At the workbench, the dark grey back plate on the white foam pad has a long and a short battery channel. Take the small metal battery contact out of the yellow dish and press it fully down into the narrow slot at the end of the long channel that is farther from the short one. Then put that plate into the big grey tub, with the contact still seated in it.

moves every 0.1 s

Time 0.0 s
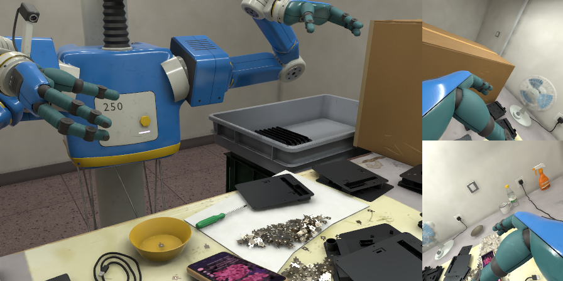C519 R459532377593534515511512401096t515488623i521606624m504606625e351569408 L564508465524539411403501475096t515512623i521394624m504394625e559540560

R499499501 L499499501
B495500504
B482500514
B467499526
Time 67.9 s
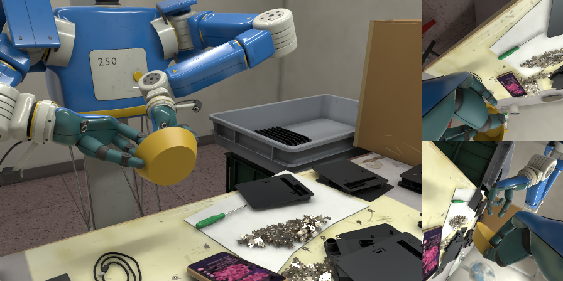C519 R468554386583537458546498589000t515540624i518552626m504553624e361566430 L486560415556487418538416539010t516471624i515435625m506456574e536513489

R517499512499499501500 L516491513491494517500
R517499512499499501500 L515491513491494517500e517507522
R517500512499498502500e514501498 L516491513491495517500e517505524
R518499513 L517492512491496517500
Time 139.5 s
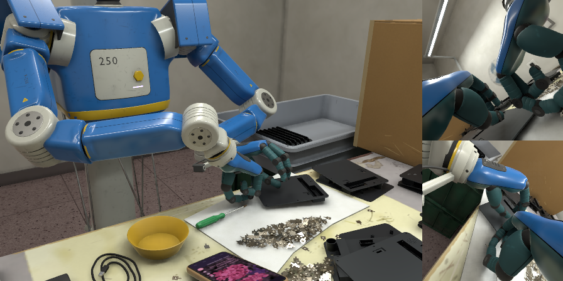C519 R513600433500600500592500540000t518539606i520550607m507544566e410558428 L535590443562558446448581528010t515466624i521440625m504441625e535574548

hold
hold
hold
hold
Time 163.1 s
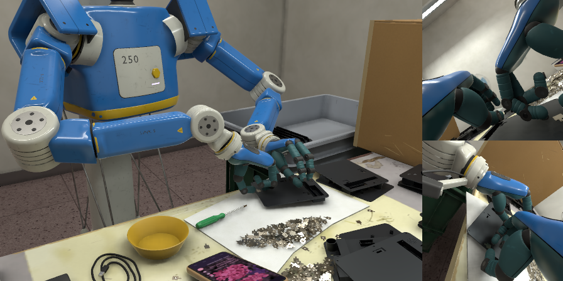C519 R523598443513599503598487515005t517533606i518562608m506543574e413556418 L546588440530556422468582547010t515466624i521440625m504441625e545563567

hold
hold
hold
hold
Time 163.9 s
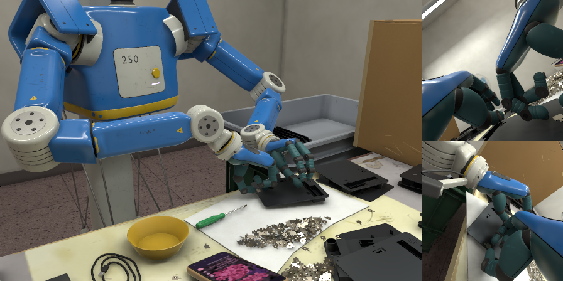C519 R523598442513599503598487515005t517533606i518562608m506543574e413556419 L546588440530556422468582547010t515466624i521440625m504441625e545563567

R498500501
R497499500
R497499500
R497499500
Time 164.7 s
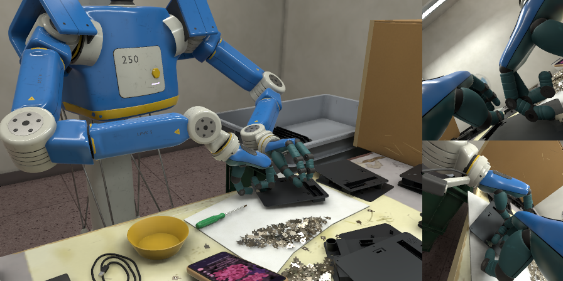C519 R522599442513599503598487515005t517533606i518562608m506543574e411556418 L546588440530556422468582547010t515466624i521440625m504441625e545563567

hold
hold
hold
hold
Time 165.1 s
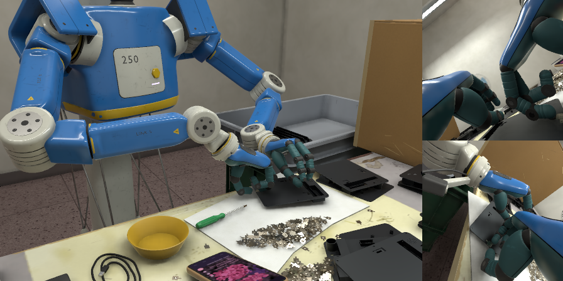C519 R522599442513599503598487515005t517533606i518562608m506543574e411556418 L546588440530556422468582547010t515466624i521440625m504441625e545563567

hold
R500499501
hold
hold
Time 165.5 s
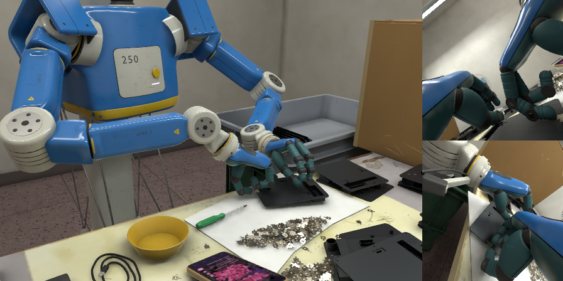C519 R522599442513599503598487515005t517533606i518562608m506543574e411557418 L546588440530556422468582547010t515466624i521440625m504441625e545563567

hold
hold
hold
hold
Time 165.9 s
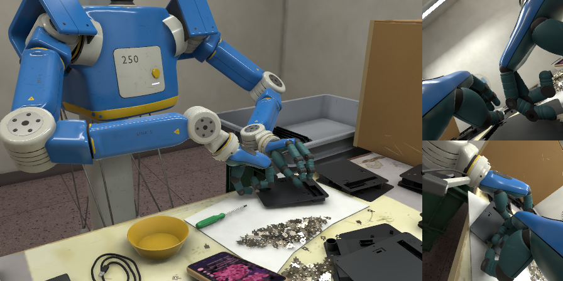C519 R522599442513599503598487515005t517533606i518562608m506543574e411557418 L546588440530556422468582547010t515466624i521440625m504441625e545563567

hold
hold
R500499501500500498500
R500499501501500496500
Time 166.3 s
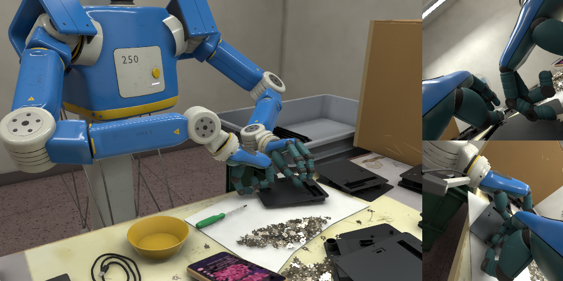C519 R522599443514599503598486515005t517533606i518562608m506543574e411557418 L546588440530556422468582547010t515466624i521440625m504441625e545563567

R500499501501500495500
R500498500501500495500
R501499500500500495500
R501500501500500495500
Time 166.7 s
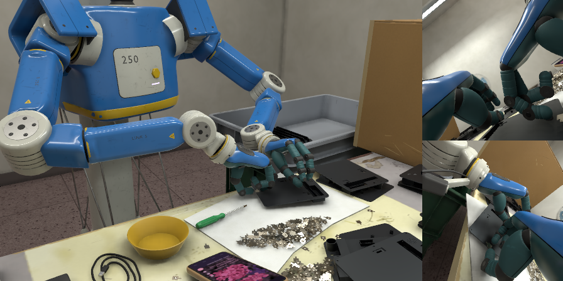C519 R523599443521598504597479514005t517533606i518562608m506543574e409559419 L546588440530556422468582547010t515466624i521440625m504441625e545563567

hold
hold
hold
hold
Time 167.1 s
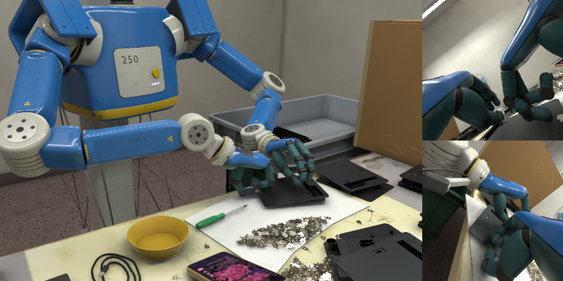C519 R523599443523597504596477515005t517533606i518562608m506543574e408560420 L546588440530556422468582547010t515466624i521440625m504441625e545563567

hold
hold
hold
R499498500
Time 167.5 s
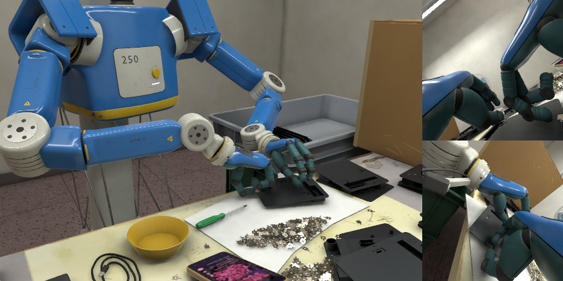C519 R523599443523597504596477514005t517533606i518562608m506543574e408560420 L546588440530556422468582547010t515466624i521440625m504441625e545563567

hold
hold
hold
hold
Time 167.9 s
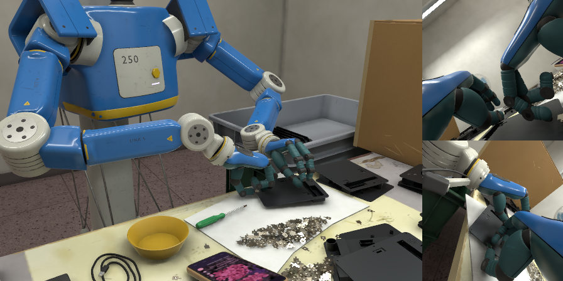C519 R523599443523597504596477514005t517533606i518562608m506543574e408560420 L546588440530556422468582547010t515466624i521440625m504441625e545563567

hold
hold
hold
hold
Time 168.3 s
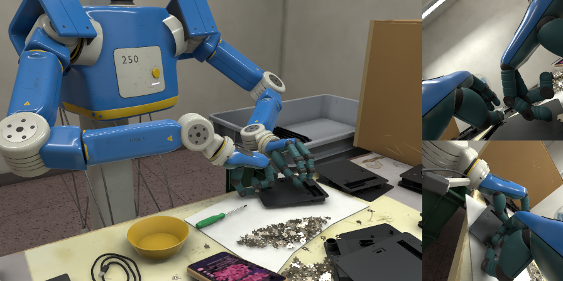C519 R523599443523597504596477514005t517533606i518562608m506543574e408560420 L546588440530556422468582547010t515466624i521440625m504441625e545563567

hold
hold
hold
hold
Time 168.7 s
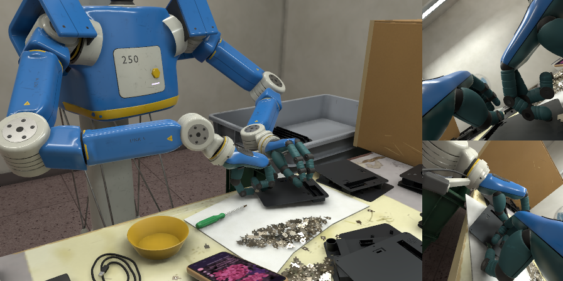C519 R523599443523597504596477514005t517533606i518562608m506543574e408560420 L546588440530556422468582547010t515466624i521440625m504441625e545563567

hold
hold
hold
hold
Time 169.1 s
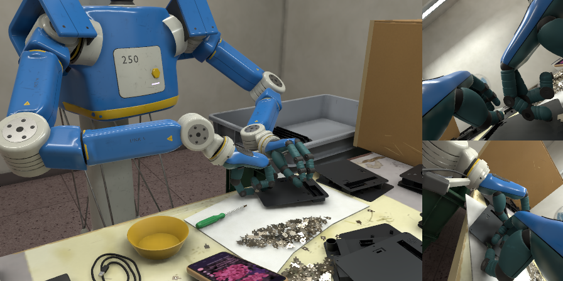C519 R523599443523597504596477514005t517533606i518562608m506543574e408560420 L546588440530556422468582547010t515466624i521440625m504441625e545563567

hold
hold
hold
hold
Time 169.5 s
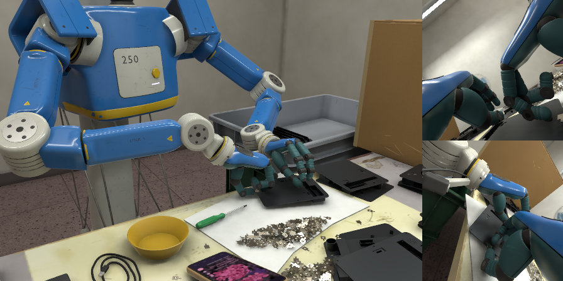C519 R523599443523597504596477514005t517533606i518562608m506543574e408560420 L546588440530556422468582547010t515466624i521440625m504441625e545563567

hold
hold
Rt500505500i501495500
hold
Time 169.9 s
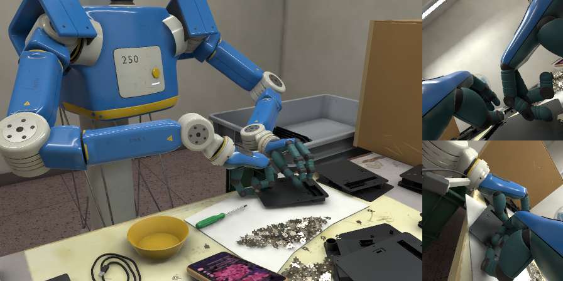C519 R523599443523597504596477514004t517534606i518561608m506543574e408560420 L546588440530556422468582547010t515466624i521440625m504441625e545563567

hold
Ri500498500
hold
Rt500497499i500498499
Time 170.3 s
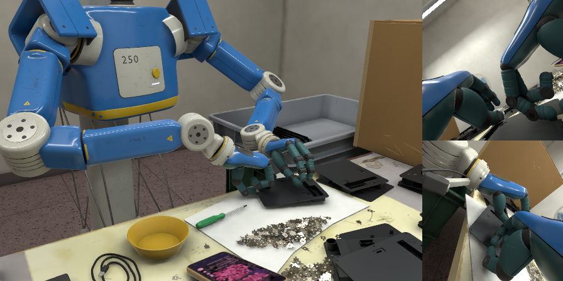C519 R523599443523597504596477514000t517538606i519557608m506543574e408560420 L546588440530556422468582547010t515466624i521440625m504441625e545563567

Rt500499499i500496498m500500498
Rm500500497
Rm500500497
Rt500502500m500500497
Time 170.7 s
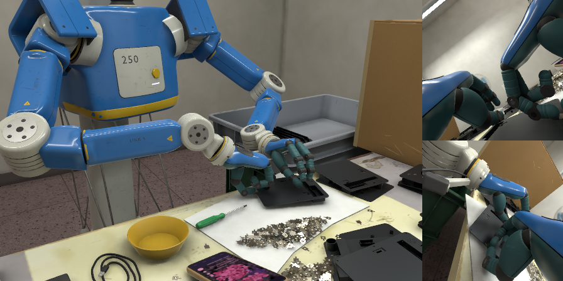C519 R523599443523597504596477514000t517536606i519554607m506543571e408560420 L546588440530556422468582547010t515466624i521440625m504441625e545563567

Ri500498500m500500497
Rm500500497
Rt501502499
Rm500501498
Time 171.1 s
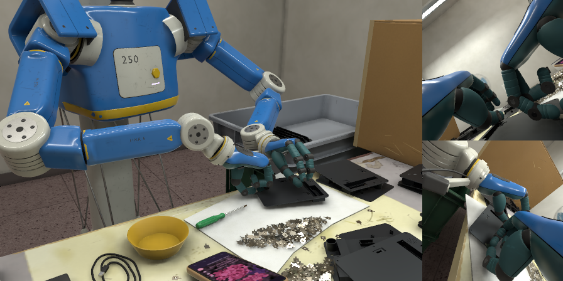C519 R523599443523597504596477514000t517537606i519554608m506543568e408559420 L546588440530556422468582547010t515466624i521440625m504441625e545563567

Rt500501500m500501500
Rm500500501
Rt501500500i500499500m500500503
hold
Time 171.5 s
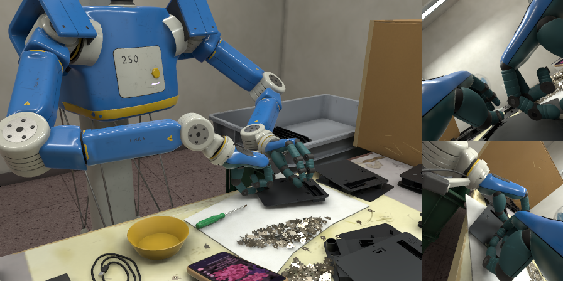C519 R523599443523597504596477514000t517537606i519554608m506544568e408559420 L546588440530556422468582547010t515466624i521440625m504441625e545563567

Rm500500503
hold
Rt499500500m500500502
Rm500500502
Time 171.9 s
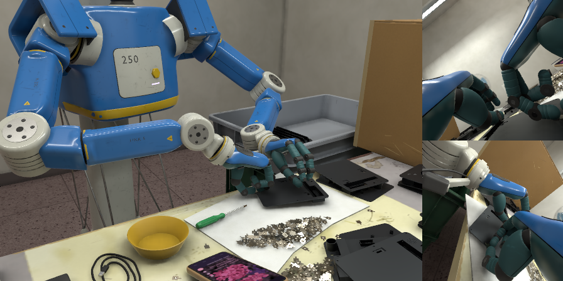C519 R523599443523597504596477514000t518537606i519554608m506544571e408559420 L546588440530556422468582547010t515466624i521440625m504441625e545563567

hold
Ri500500499
hold
Rm500500501
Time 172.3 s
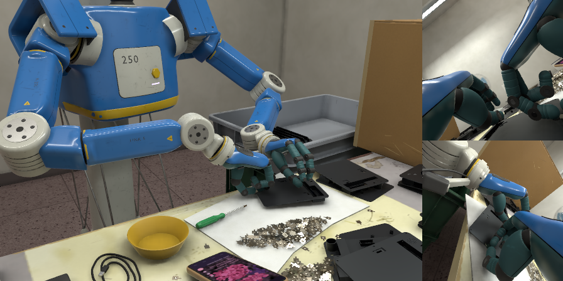C519 R523599443523597504596477514000t517537606i519554607m506543572e408559420 L546588440530556422468582547010t515466624i521440625m504441625e545563567

hold
Ri500499500
hold
Rm500500499
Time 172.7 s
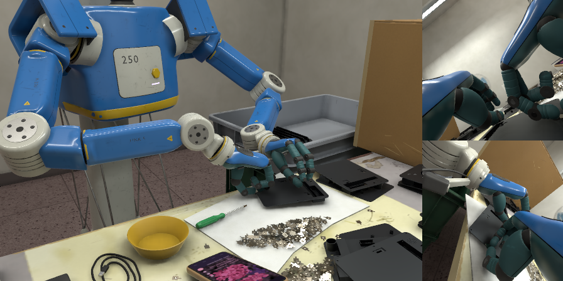C519 R523599443523597504596477514000t517537606i519554607m506543573e408560420 L546588440530556422468582547010t515466624i521440625m504441625e545563567

hold
hold
hold
hold
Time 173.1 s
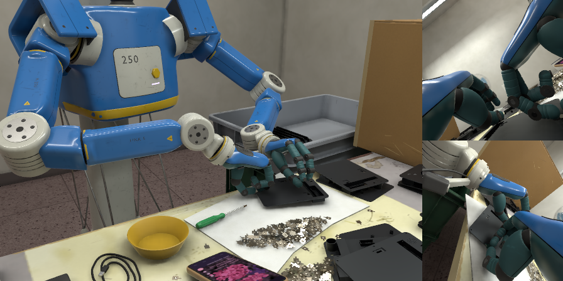C519 R523599443523597504596477514000t517537606i519554608m506543572e408559420 L546588440530556422468582547010t515466624i521440625m504441625e545563567

hold
Rm500500501
hold
hold
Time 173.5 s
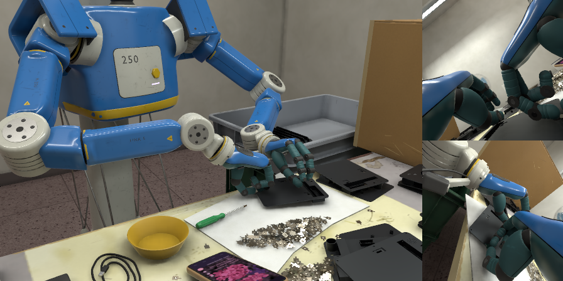C519 R523599443523597504596477514000t517537606i519554608m506543572e408559420 L546588440530556422468582547010t515466624i521440625m504441625e545563567

hold
hold
hold
hold
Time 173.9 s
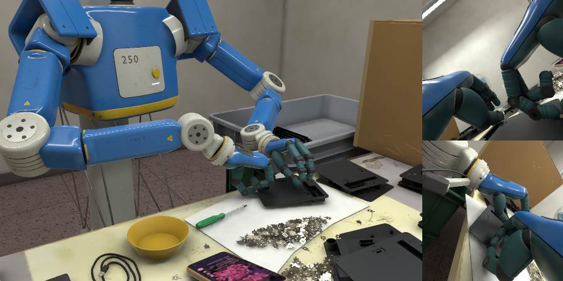C519 R523599443523597504596477514000t517537606i519554608m506543573e408559420 L546588440530556422468582547010t515466624i521440625m504441625e545563567

hold
hold
hold
hold
